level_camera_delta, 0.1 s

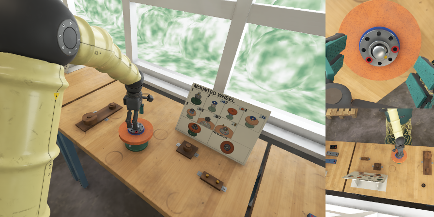R -102 589 660, 1 100 0, -15 0 -99, 103. Base. Camera 760, 3 61 79, 100 -5 0

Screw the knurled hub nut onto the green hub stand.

R500482500500500500500 B500500500
